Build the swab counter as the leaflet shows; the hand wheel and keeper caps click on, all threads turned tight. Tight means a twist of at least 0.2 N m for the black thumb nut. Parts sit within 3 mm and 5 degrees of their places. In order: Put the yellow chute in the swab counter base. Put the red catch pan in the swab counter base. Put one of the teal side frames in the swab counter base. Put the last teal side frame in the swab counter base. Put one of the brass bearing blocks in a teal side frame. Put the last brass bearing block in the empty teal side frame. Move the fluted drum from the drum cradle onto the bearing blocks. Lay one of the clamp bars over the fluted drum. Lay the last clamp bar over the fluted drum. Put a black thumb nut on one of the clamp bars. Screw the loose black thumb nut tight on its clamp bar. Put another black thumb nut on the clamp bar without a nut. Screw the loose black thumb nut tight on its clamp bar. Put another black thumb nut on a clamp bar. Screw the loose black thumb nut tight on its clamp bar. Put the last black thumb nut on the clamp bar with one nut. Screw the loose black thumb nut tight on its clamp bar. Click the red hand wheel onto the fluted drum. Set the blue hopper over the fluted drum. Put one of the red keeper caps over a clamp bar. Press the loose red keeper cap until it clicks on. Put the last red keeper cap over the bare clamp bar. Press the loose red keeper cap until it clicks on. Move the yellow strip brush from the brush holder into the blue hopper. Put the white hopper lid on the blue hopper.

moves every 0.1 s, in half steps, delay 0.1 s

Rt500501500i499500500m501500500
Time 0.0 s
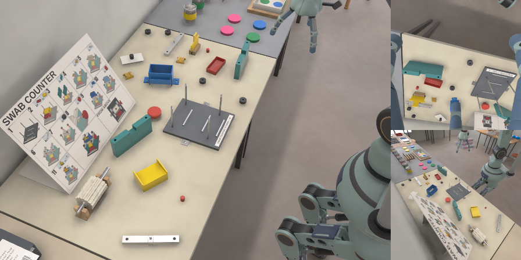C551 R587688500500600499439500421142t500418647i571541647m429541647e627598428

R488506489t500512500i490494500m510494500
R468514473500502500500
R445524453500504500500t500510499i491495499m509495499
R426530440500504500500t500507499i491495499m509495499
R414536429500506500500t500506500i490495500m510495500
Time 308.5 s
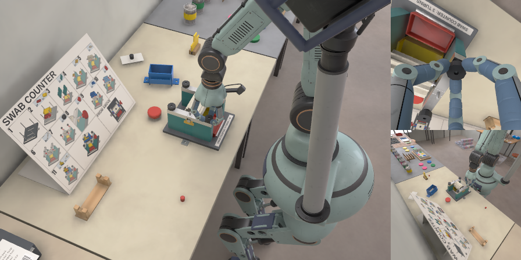C551 R516727444500600499442499418019t500483645i516508645m484509645e568596429

R500496500500610500500
R500496500498610501500
R500498500498612501500
R500496500500610500500
R500496500500590500500
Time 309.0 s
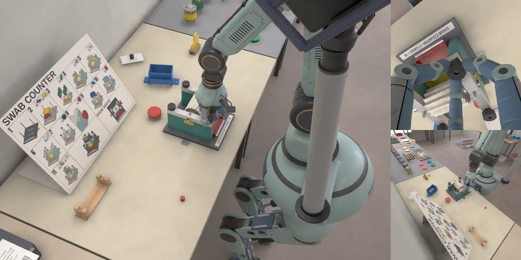C551 R516727444500600500400500508019t500483645i516508645m485509645e568596429

R500498500500574500500
R500496500500566500500t500519489i475487483m524486483
R498496501500564500500t500514493i480491489m518489489
R498498501498566501500
R500498500498564501500t500516491i479490487m520488487
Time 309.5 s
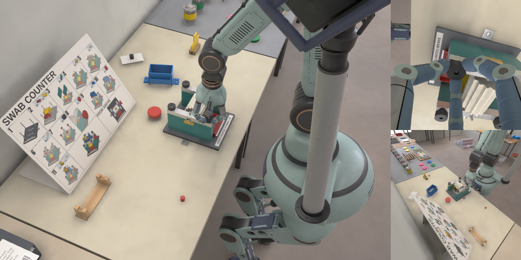C551 R516727444500600500429500570020t500482645i516508645m484509645e568596429

R500498500500562500500t500519490i476488485m523486485
R500498500500564500500t500518491i477489486m521487486
R498496501500564500500t500516492i478491487m519487488
R498498501500566500500t500519490i475490484m521485485
R498498501500564500500t500521488i472489482m523483483
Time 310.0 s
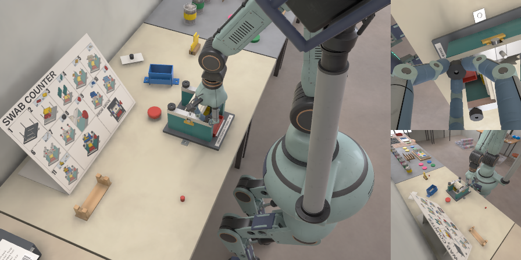C551 R516727444500600500482500598020t500482646i517507645m486510645e568596429

R498496501500562500500t500523487i471488480m524482481
R498498501501564502500i470489480
R498498501501564502500m523481482
R499496503500564500500
R501496502500564500500i469494481m521477481
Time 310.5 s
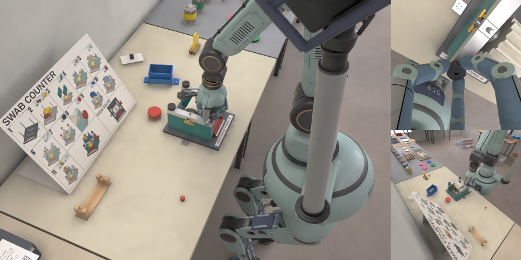C551 R516727444500600500541500591019t500483645i517503644m488513645e568596429

R501498502500564500500i469497482m520474481
R503496501500566500500i469500482m518472481
R503496501500566500500
R503498501500562500500i468502482m517470480
R503496501500548500500t501521487i468503483m517468480
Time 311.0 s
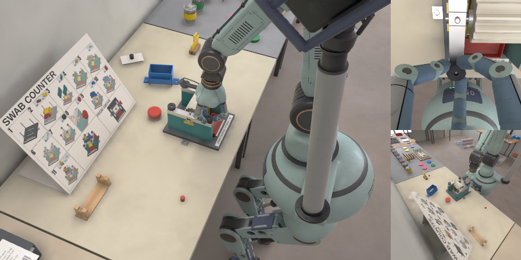C551 R516727444500600500585500553018t500483645i516500644m489515645e568596429

R503496501500532500500
R503496501500526500500t501522487i468505483m516466479
R500500500500498500500t501522487i468506483m515465479
Rt501521488i468507484m515464479
Rt501521487i468508483
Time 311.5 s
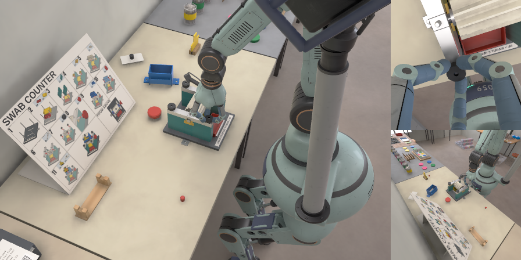C551 R516727444500600500592500538018t500484645i516501644m488515645e568596430

Rt501521487
Rt502521487i468509483
Rt501518490i471503485m518469480
R502498499t501508496i487503495m510489494
Rt500499500i501500500m499500500
R502496499t500497500i502502500m497501500
R502494499t500496500i503503500m495501500
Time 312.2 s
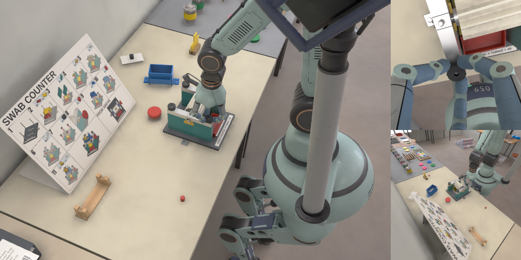C551 R516727444500600500592500538023t500481645i518501644m488517645e568596429

R500478500t500485501i513512501m485504501
R496460499t500477501i522518501m479506501
R479444500t500482501i517517501m482504501
R459438503i508510501
R451452503m495500500
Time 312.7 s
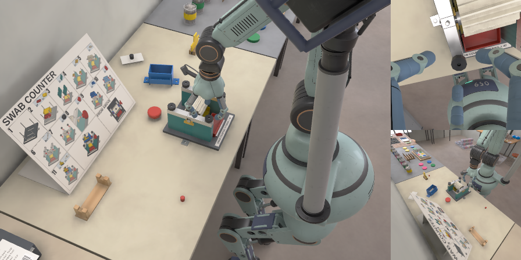C551 R511715444500600500593500538066t500459646i537520646m466521646e574595428

R454474502
R471490501t500499500i499500500
R490496501
hold
hold
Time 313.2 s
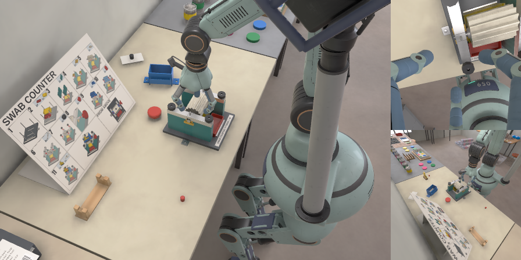C551 R505712444500600500593500538068t500458646i537521646m464521646e571596428

hold
B502497500
B505490500
B509482500
B512475500
B514470500
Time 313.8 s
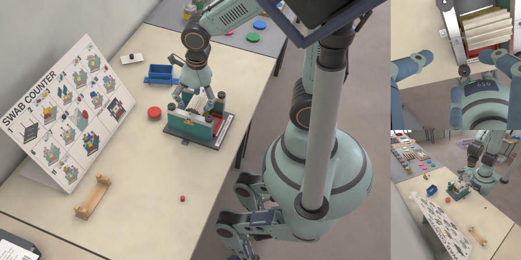C551 R505712450500600500593500538068t500458646i537521646m464521646e571596436

B515469500
B515471500
B513475500
B510480500
B505488500
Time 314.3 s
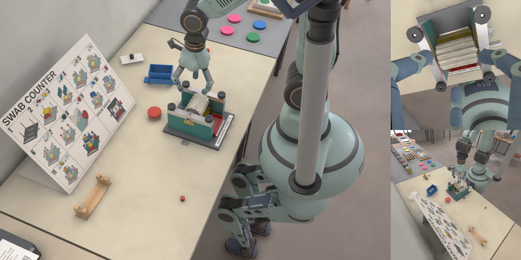C551 R503712468500600500593500538068t500458646i537521646m464521646e570596453

hold
hold
hold
hold
hold
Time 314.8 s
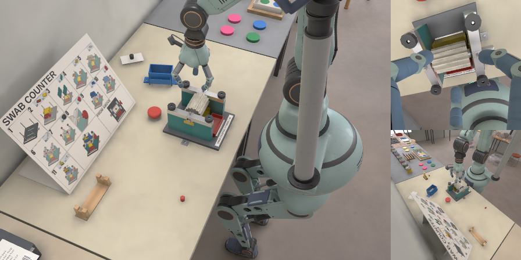C551 R503712469500600500593500538068t500458646i537521646m464521646e570596454

hold
hold
R480508502500484500500
R456518506500466500500
R433530507500442500500
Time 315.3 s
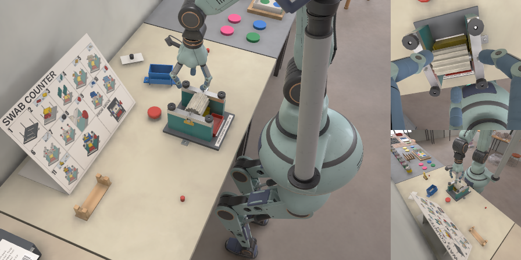C551 R499713470500600500587500549068t500458646i537521646m464521646e565597455

R424540506500422500500
R425548503500412500500
R431552501500410500500
R435554500501410502500
R437558500501408502500
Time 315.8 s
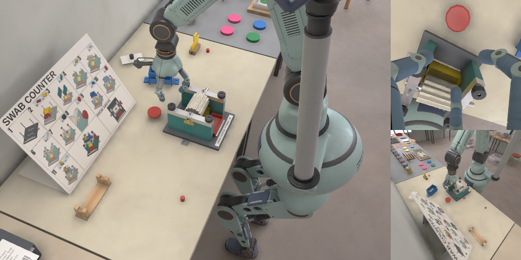C551 R479727471501600500524500597068t500458646i537521646m464521646e541605460

R447562498501416502500
R458568499500424500500
R475560500500442500500
R490546501501464502500
R498524501501484502500
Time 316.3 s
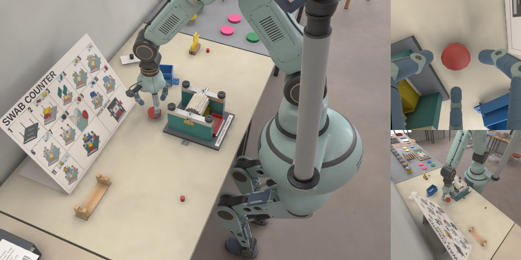C551 R470742471501600500464500593068t500458646i537521646m464521646e526615462

hold
hold
hold
R502514499498500501500
R503528497
R501530497
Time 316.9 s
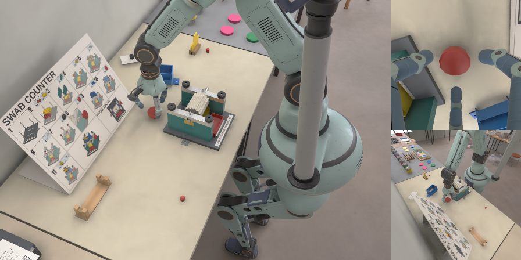C551 R470745471501600500462501593068t500458646i537521646m464521646e524617462

R500522500
R500510500
hold
R500500500
hold
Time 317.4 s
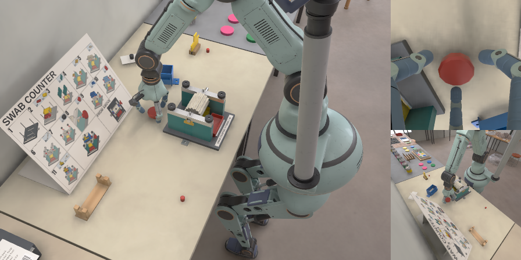C551 R470749470501600499462501593068t500458646i537521646m464521646e522618463

Rt500505500i495497500m505497500
Rt500512500i490494500m510494500
Ri490494500
Rt500511500i490494500m510494500
Rt500502500i498499500m501499500
Rt500516493i479488490m521488490
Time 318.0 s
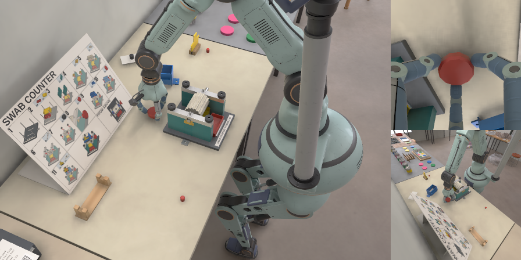C551 R470749470501600499462501593047t500469647i527516647m473516647e522618463

Rt500532483i461478473m539477473
Rt500541473i452473457m547472457
R500498500i453473458
R501482504497500503500t500539475m546473459
R506462511489502506500
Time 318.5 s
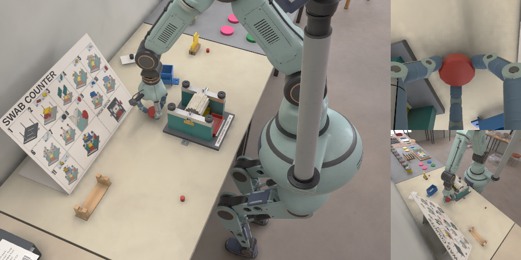C551 R470748471500600499462501593042t500473645i525516646m475515645e523617463

R517448534473504509500
R528442560458506514500
R539448582445510520500
R546462590436510523500
R554480588432510524500
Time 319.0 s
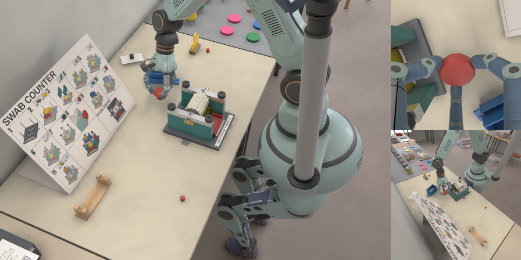C551 R478734486485590459467534588042t500473645i525516646m475515645e534613477

R560496581432510522500
R574512566431508520500
R583524547430506518500
R597526525430506518500
R602520505432504516500t500538476i454471458m547473458
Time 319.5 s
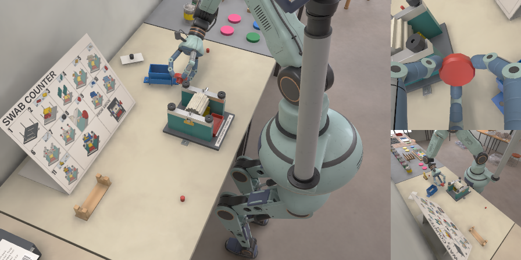C551 R498735501465543417462575554042t500473645i525516646m475515645e537635510

R599512489437502514500
R592504480445500512500
R570500477461500509500
R548498478477498506500
R524498484488498502500
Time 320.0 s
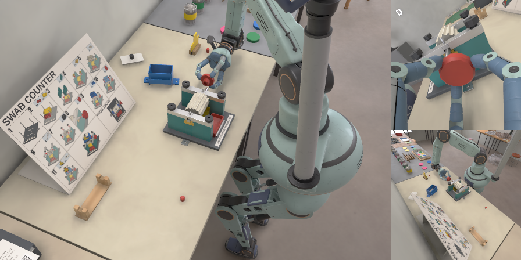C551 R519734497461500408454587520042t500473645i526515646m475516645e545652526

R506500494
hold
hold
R499500498502498499500
R499500496504498499500
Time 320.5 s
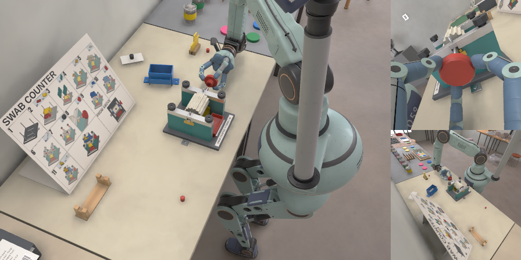C551 R520734496462499408454587518042t500473645i526515646m475516645e544653526

R496498493504500499500
R494498489504500499500
R496500489
R496500489
R495500491
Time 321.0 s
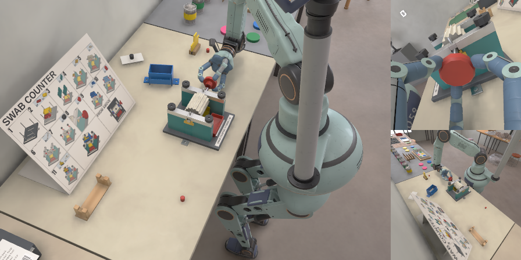C551 R519734493462502408455587520042t500473645i526515646m475516645e543651524

R495500491
R497500490
R497500490
hold
R497500499
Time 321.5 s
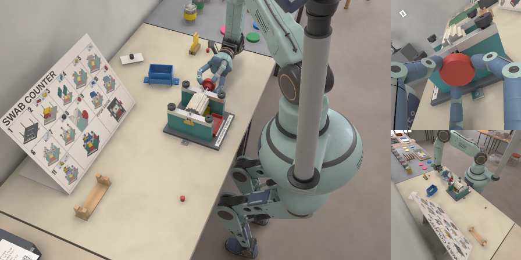C551 R518734491462502408455587520042t500473645i526515646m475516645e542650524

R497500499
hold
R499500496
R498500494
R498500494
R498500494
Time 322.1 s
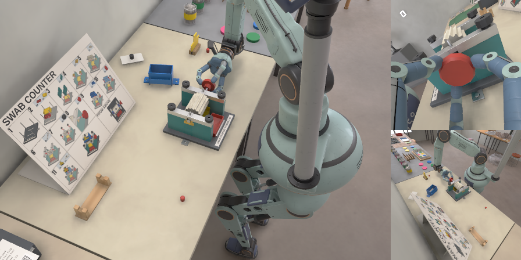C551 R517734490462502408455587520042t500473645i526515646m475516645e542650523

Rt500537477i453473457m546473458
hold
hold
R498500492
R493500485
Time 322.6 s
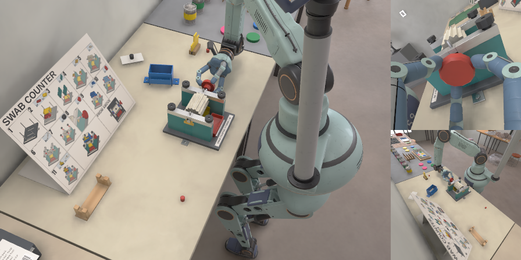C551 R517734489462502408455587520042t500473645i526516645m475516645e541650523

R492500482
R492500482
hold
hold
R498500494t500538475i454472459m546473459
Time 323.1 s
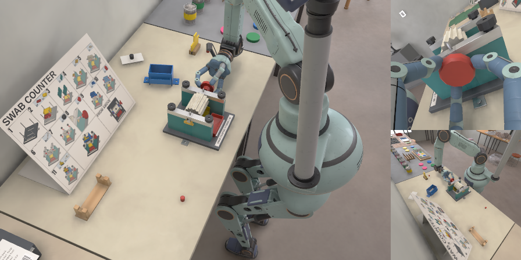C551 R516734487462502408455587520042t500473644i526516645m475515645e540649522

R503502501
R503502501
R501500502
R501500502
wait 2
Rt500521491i472483485m528483485
Rt500501500i499500500m501500500
Rt500498500i501501500m499501500
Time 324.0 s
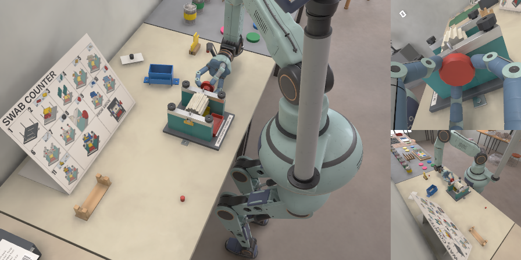C551 R516734487462502408455587520043t500472645i526516646m475516646e541650523

Rt500496500i503502500m497502500
Rt500490500i508505500m491505500
Rt500474501i520511500m478512500
Rt500479501i517510500m482509500
Rt500488501i511506500
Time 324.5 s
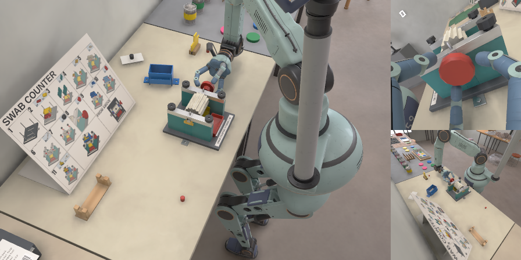C551 R516734488462502408455587520078t500453646i540524647m460524647e541649523

hold
Rm499500500
R503500510t500499500
R511500528503500497500
R505496547514500491500
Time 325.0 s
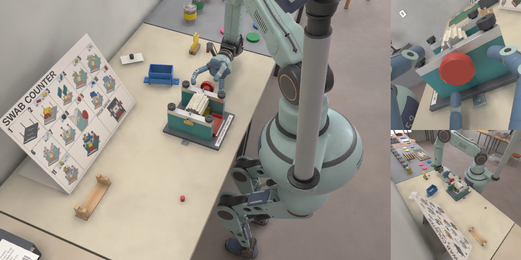C551 R517734489462502407455587520092t500446647i546527646m453527646e542649523

R486488561529502484500
R462482565546502474500
R439476566564502463500
R419470556574504457500
R407470539581506457500
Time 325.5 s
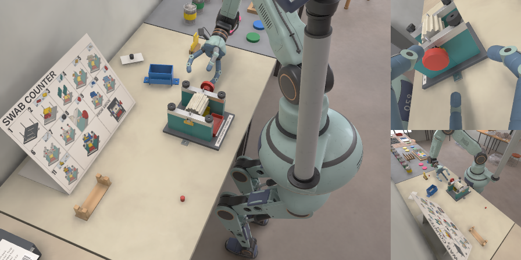C551 R508731506467547418476579556092t500446647i546527646m453527646e543627507

R403482525581508459500
R400496522583510458500
R402508523578510462500
R409516525566508470500
R426522524552506479500
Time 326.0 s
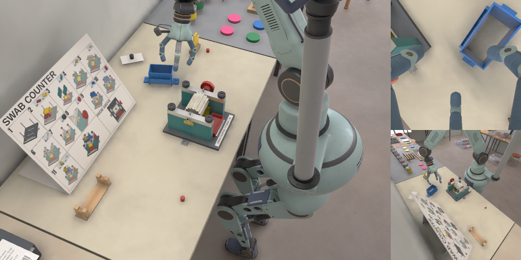C551 R483731515492597476502524597092t500446647i547527646m453527646e534616483

R447524517536504486500
R471518509520502491500
R489510506
hold
hold
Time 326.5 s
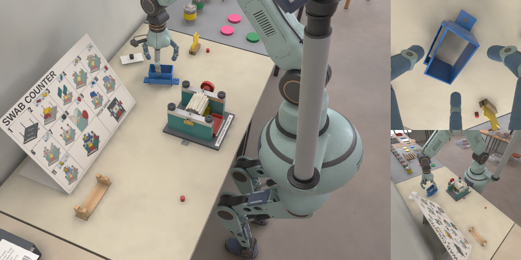C551 R472735519502600500505500600092t500446647i547527646m453527646e528619481

hold
hold
R503518497501500502500
R503536497
R502534499
R500524500
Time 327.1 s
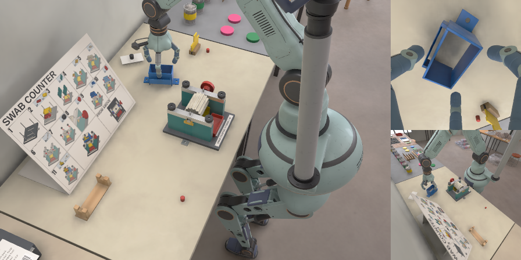C551 R473740519501600500506500600092t500446647i547527646m453527646e527621482

R502512499
R502504499
hold
hold
Rt500512500i490494500m511494500
hold
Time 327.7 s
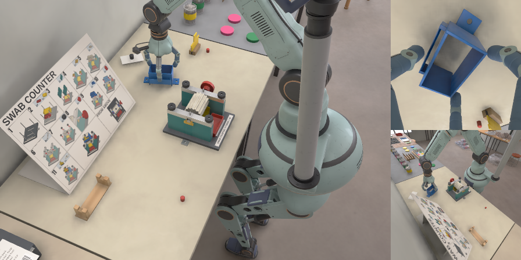C551 R473742519501600500505500600091t500446647i546527646m454527646e526622482

Rt500512500i490494500m511494500
Rt500512500i490494500m510494500
Rt500499500i490494500m499500500
Rt500501500i499499500m501498500
Rt500509498i494494498m509493498
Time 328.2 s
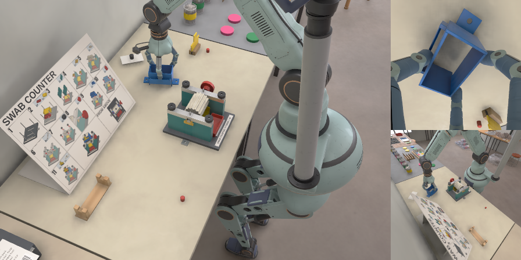C551 R473742519501600500505500600067t500456647i533521647m464522647e526622482

Rt500518496i488490496m518489495
Rt500522494i481486493m521486493
Ri483486493m515487494
R501488497500498500500t500524493i487485494m511485495
R504466492500494500500t500522494i487487494m513486494
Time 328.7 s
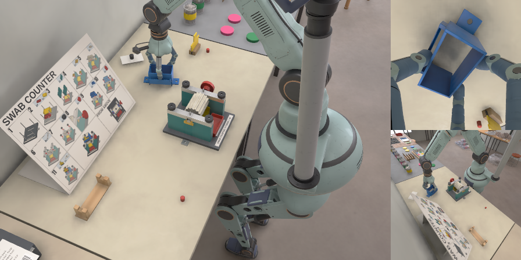C551 R473742519501600500505500600055t500458647i525520645m476520644e527621482

R513442477500482500500
R528424451500464500500
R539414433500450500500i491487495
R544416423497442499500
R546424416497436499500i492486496m509485495
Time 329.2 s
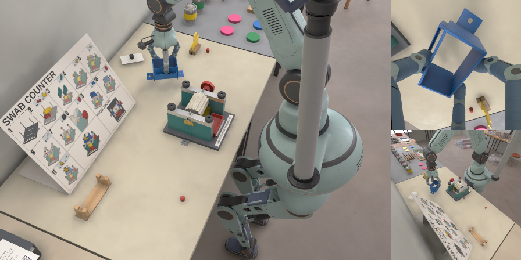C551 R480724507500600501475499597052t500458647i523520644m478520644e541607470

R550432408499432498500
R554446402499432498500
R556464395499432498500
R556482394497438499500
R555498398497446499500i492485495m508484495
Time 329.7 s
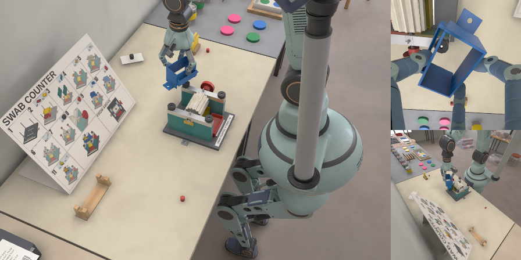C551 R495709481500600501423499563052t500457647i523519644m478520644e564597456

R546508416497458499500
R534514436497470499500
R519512462497484499500
R508506485i493484495m508483494
hold
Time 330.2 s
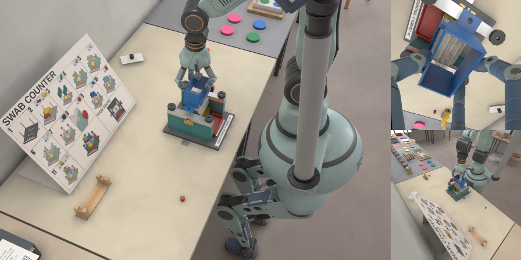C551 R504711464500600500408500538052t500457647i523519644m478519644e572595454

hold
R500500500499500498500i493485496m507483495
R499504503499500496500
R496508506498500494500
R496510506498500494500
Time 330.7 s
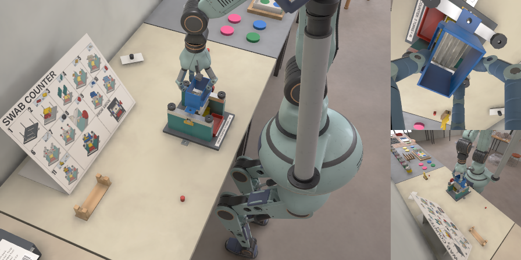C551 R504712464502600499408502538052t500456647i523518644m478518644e569596454

R497508503499500496500t500524494i495485496m506483495
R500508500
R499506498
hold
R500502500
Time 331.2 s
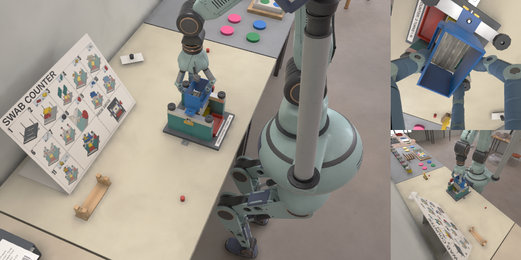C551 R504714465505600498408505538052t500456647i523518645m478518644e567596455

R503502501
R501502502
R500504500
R500508500i496485497m505483496
R500508500
